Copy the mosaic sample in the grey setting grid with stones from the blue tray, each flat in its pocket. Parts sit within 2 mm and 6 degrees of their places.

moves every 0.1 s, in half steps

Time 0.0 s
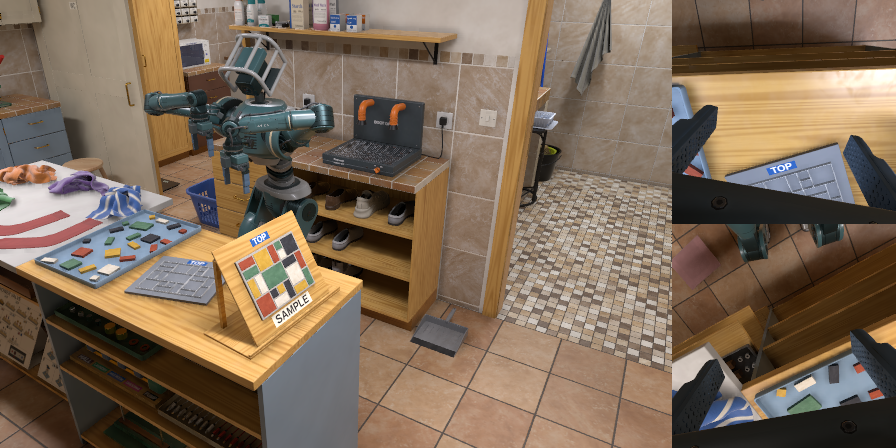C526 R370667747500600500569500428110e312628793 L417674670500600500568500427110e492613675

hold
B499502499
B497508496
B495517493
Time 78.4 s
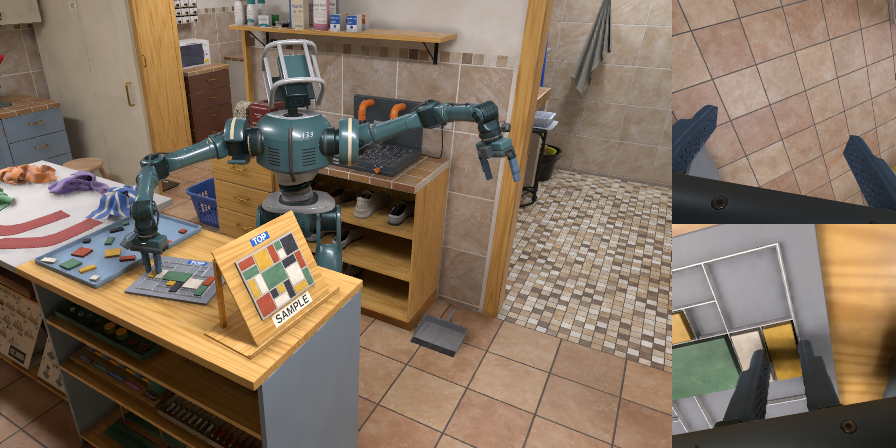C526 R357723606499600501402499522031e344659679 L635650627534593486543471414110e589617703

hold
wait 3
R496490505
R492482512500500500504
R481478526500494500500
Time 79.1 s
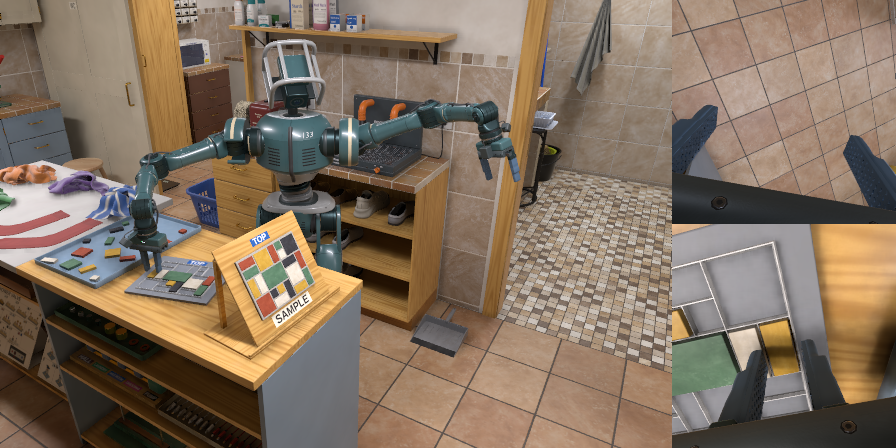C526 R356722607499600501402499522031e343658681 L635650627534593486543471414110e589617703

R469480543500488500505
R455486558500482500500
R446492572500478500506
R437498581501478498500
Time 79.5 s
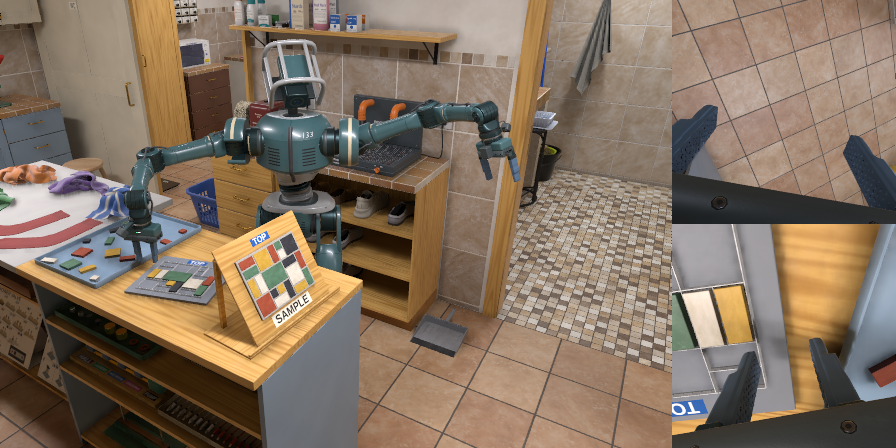C526 R347718619499600501401499511046e336656692 L635650627534593486543471414110e589617703

R432500587501478498505
R431500589500478500500
R433500590500478500506
R433500590500478500500
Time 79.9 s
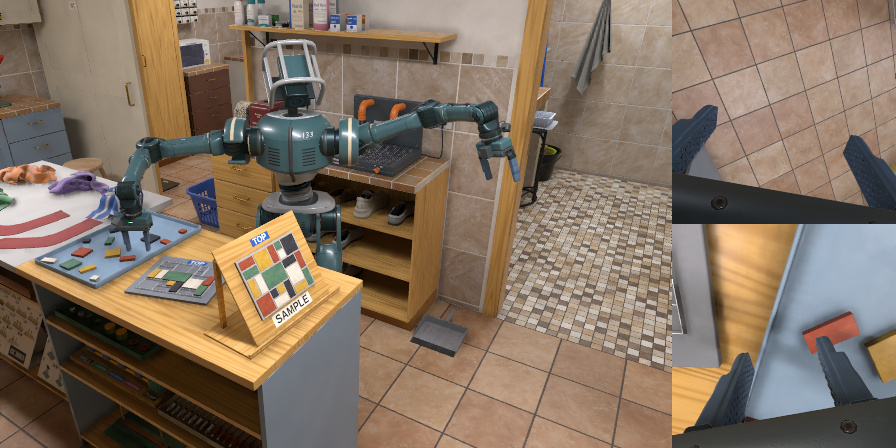C526 R333718637499600501400499495057e330652711 L635650627533593486543471414110e589617703

R431500589500478500505
R431500589500478500500
R431500589502478501504
R433502590503478499500e503480572
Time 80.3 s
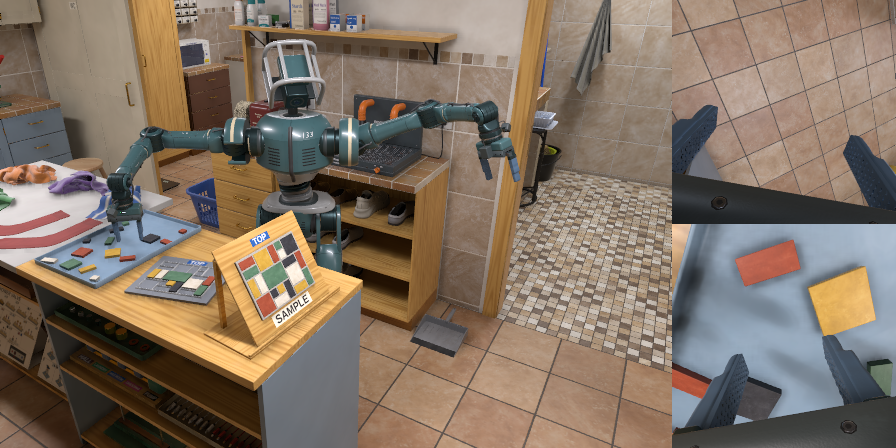C526 R321718654499600500402500481065e329646728 L635650627534593486543471414110e589617703

R430502591501478498500e508484568
R432500587500478500500e511484565
R431500589500478500500e512486559
R437502583500478500500e513486548
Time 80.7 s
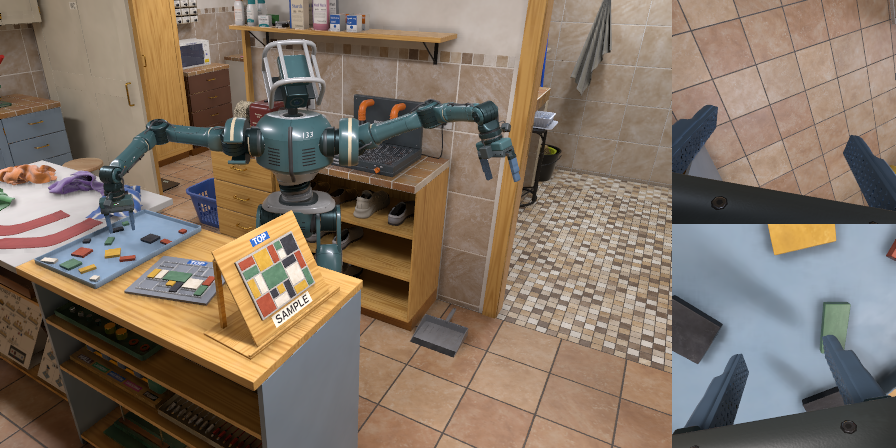C526 R305718675500600501407500463066e331643742 L635650627533593486543471414110e589617703

R439504577500478500500e511490538
R451508566502476501500
R460508552500478500500
R473510534500484500500
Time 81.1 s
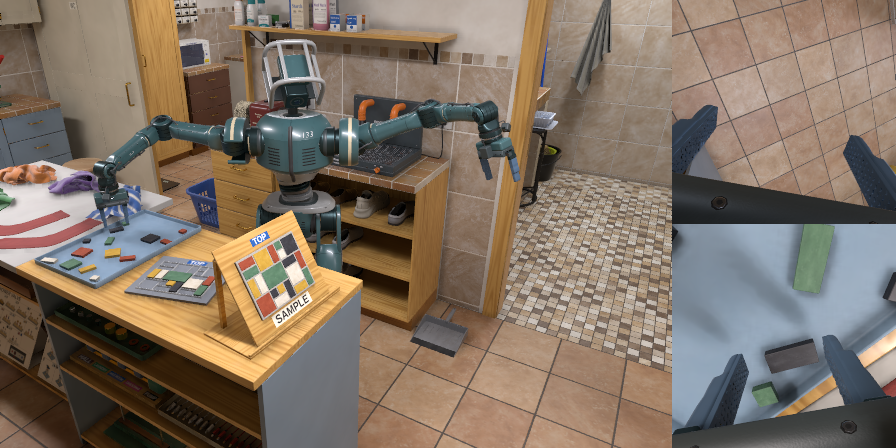C526 R294719689500600501414501449066e333641749 L635650627534593486543471414110e589617703

R483506521500490500500
R494504508502494501500
hold
hold
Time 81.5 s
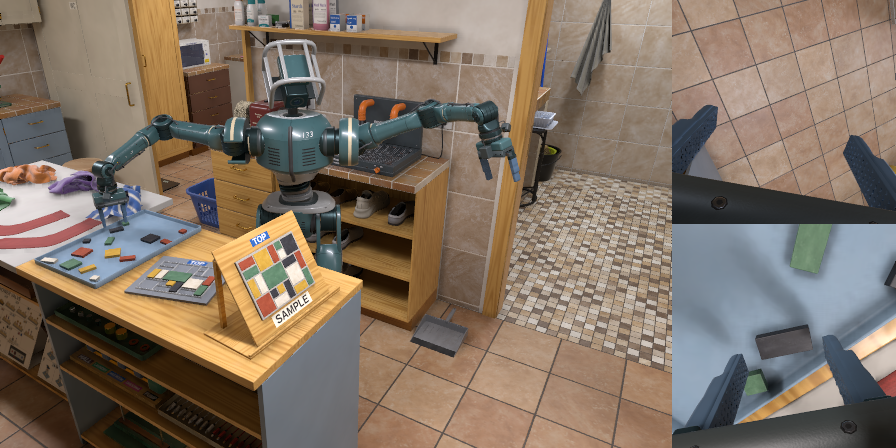C526 R292720692500600502417501444066e333641749 L635650627534593486543471414110e589617703

R500500500
R500502500
R500512500
R500524500
R500526500
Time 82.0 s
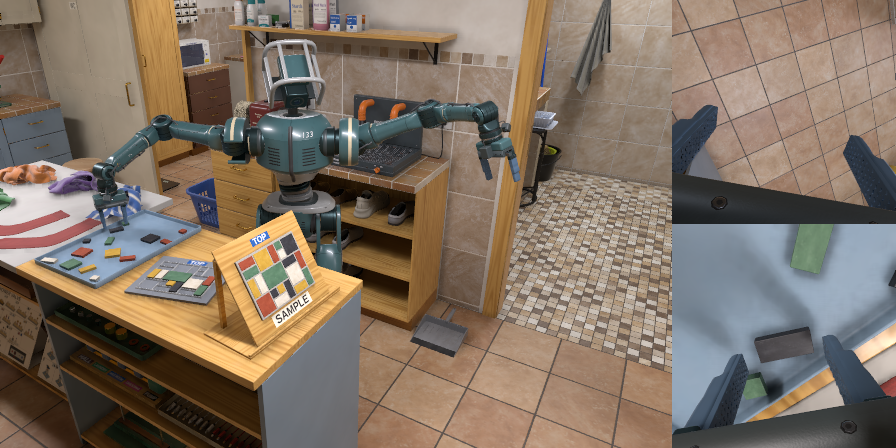C526 R292723692500600502417501444066e333641748 L635650627534593486543471414110e589617703

R500520500
R500512500
R499506502
hold
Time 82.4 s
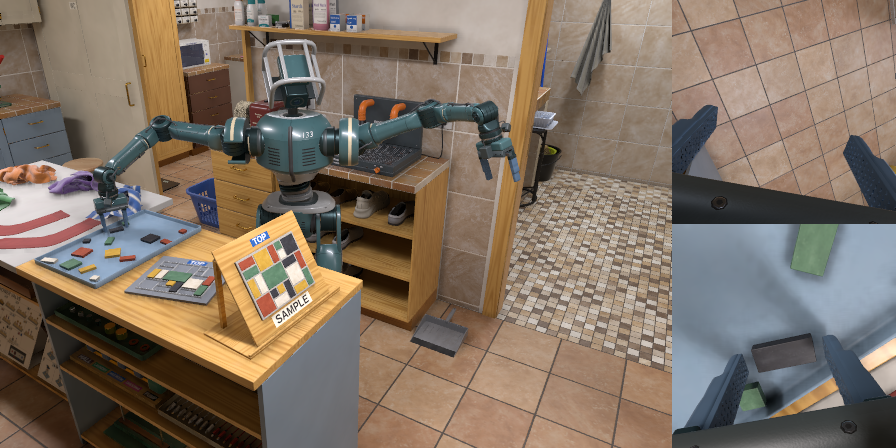C526 R292726692500600502417501444066e333642747 L635650627534593486543471414110e589617703

R500502500
R500500500498500499481
hold
hold
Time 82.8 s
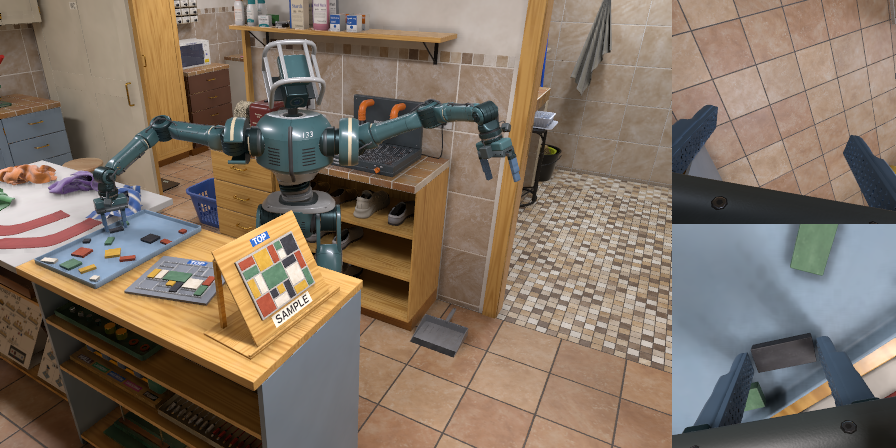C526 R292726692500600501417501444052e333642747 L635650627534593486543471414110e589617703

hold
hold
R500500500500500500495
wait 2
R501492498
R504482497
